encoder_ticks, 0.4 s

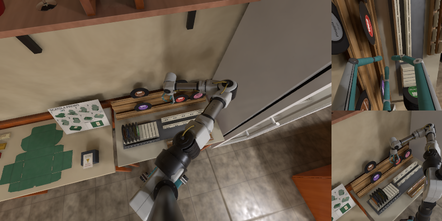R joints 57 93 -77 120 81 -72 -77, 377 -515 248, 0 0 -100, -28 96 0, 33, tips 0 -23 200, 20 11 199, -20 12 199. Torso joints 531. Base. Head -49 64. Camera 13 -58 1270, 29 -32 -90, -75 -66 0
2694,3104,1177,3418,2970,1223,1175,33,0,-23,200,20,11,199,-20,12,199,531,0,0,2048,1494,2779

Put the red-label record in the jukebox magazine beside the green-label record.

2672,3144,1174,3267,3035,1274,1193,33,0,-23,200,20,11,199,-20,12,199,531,0,0,2048,1495,2778
